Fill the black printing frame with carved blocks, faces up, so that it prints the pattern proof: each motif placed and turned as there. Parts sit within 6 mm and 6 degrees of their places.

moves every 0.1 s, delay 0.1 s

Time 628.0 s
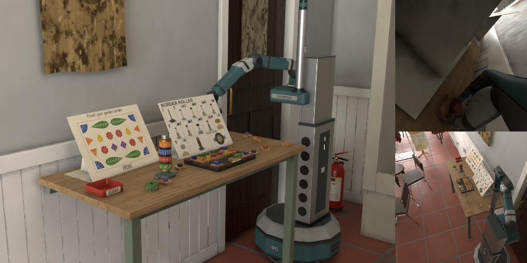C513 R492661932486598514428500431012t515528625i515567625m506543574e581560983

Rt500501499i500498499
Rt501503499i501496499m500500498
Rm500500497
R499495501501498502500t500506499i500495500m500500497
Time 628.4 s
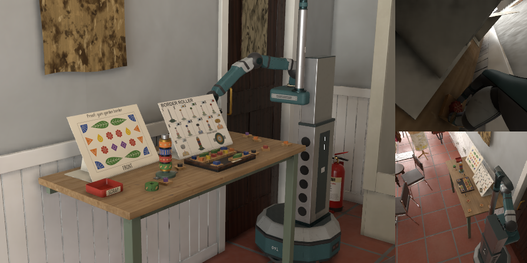C513 R492661932486598514428500431011t515529625i515566625m506543573e581560983

R498486502503495503500m500500497
R504477507501497504500i500495499
R516471515495503504500m500500498
R530475521488511502500
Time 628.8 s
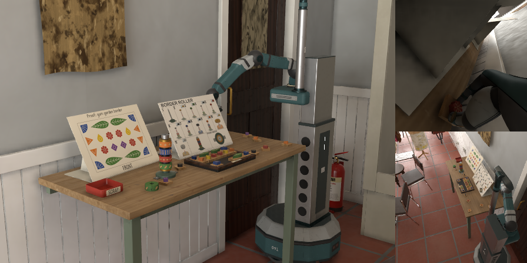C513 R492656934482597516431498428010t515530625i515566626m506543570e583555984

R543488525483519497500
R550499527482520494500
R553502529485516495500
R556502527491509496500
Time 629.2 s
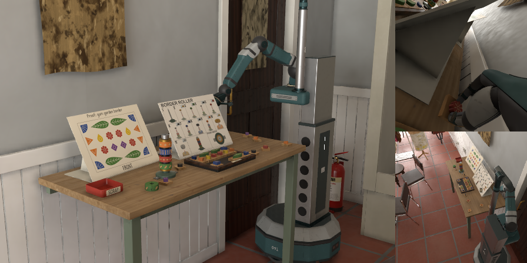C513 R512650944485599495415484450010t515529625i515566626m506543569e592531991

R557502521499501497500
R554503502506490499500
R548503476512480499500
R541503457516474499500
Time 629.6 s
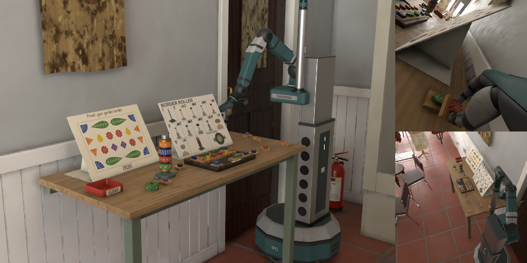C513 R533650950487599493415485450010t515529625i515566626m506543569e598524991

R538502448517471499500
R540500447517471498500
R544496449517472496500
R544493449517474494500
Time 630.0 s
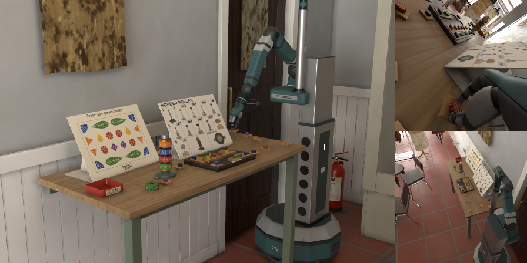C513 R550651932487598512442503418010t515529625i515566626m506543569e606523981

R539491447518476492500
R521492446514482493500
R493496445507491496500
R476500444499499500500
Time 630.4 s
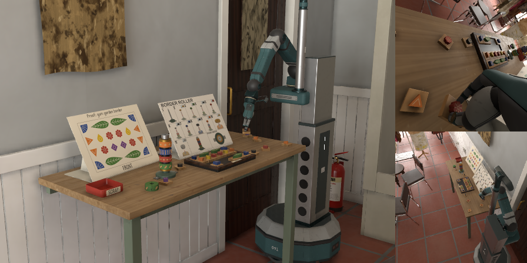C513 R564647911489594531474528408010t515529625i515566626m506543569e612527971

R473502445491504503500
R478502446486506505500
R484502449482507507500
R488503457484505506500
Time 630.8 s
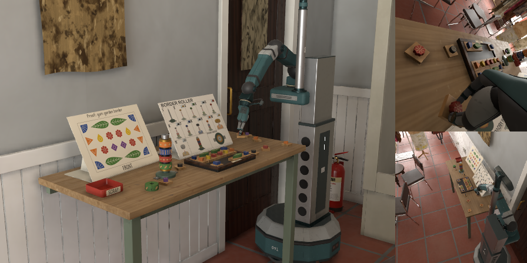C513 R553648887487596524470519406010t515529625i515566626m506543569e608542962

R491502468489502505500
R495501480493500503500
R498501492497500502500
hold
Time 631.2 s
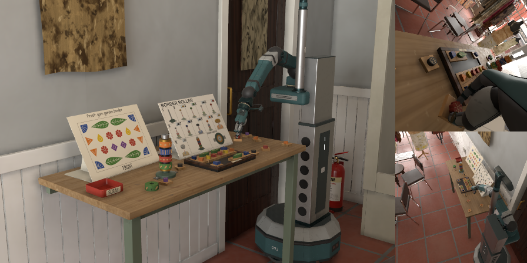C513 R548649872482598508465501406010t515529625i515566626m506543569e608551958

hold
R501499500
R501504500
R501511499
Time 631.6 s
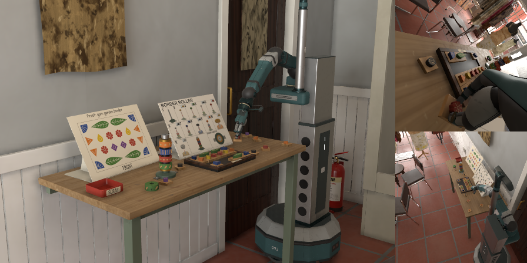C513 R548650872481598507466500406010t515529625i515566626m506543569e608551958

R500517499
R500519500
R500517500
R501514500
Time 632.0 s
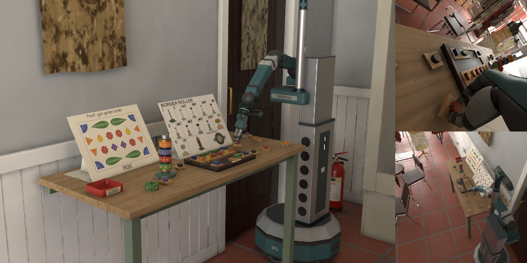C513 R548657872481598507466500406010t515529625i515566626m506543569e607555957

R501510500
R500508500
R500505500
hold
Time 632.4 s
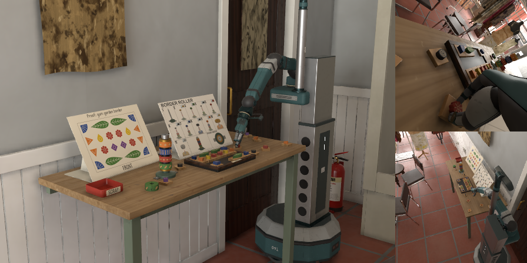C513 R548661871481598507466500406010t515529625i515566626m506543569e606560956

hold
hold
Rt501502499i501498499
Rt500501500i500500501
Rt500498500i500502500
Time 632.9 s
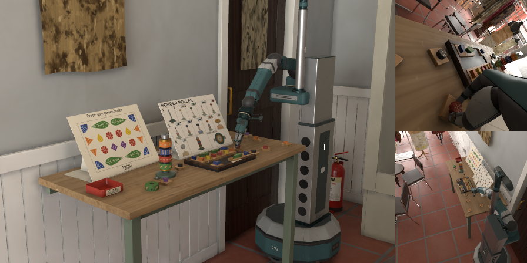C513 R548661871481598507466500406011t515529625i515566626m506543569e606559956

Rt500496500i500504500
Rt500491500i500508499m500500502
Rt500493500i500506500
Ri500503500m500499503
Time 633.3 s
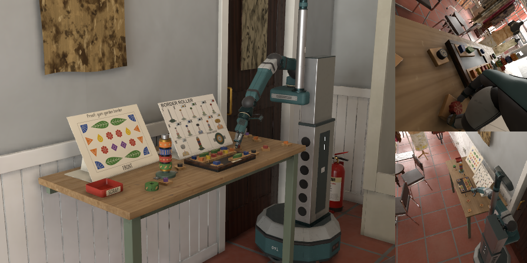C513 R548661871481598507466500406019t515523625i515572626m506543569e606559956

Rt500499500m500500504
R500495500i500499500
R500485500
R505478508
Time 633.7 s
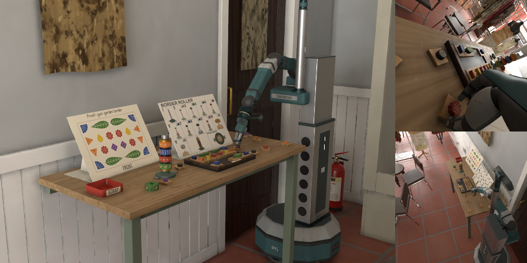C513 R548658871481598507466500406022t515521625i515573626m506543574e607557956

R515475522
R524479535
R531488545
R534496550
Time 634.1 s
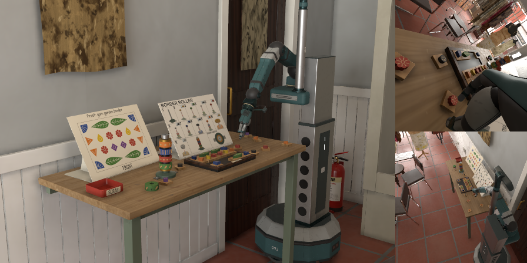C513 R558650885480598506466499406022t515521625i515573626m506543574e611538963

R535499552
R532500554
R527501556501502499500
R513501557501505499500
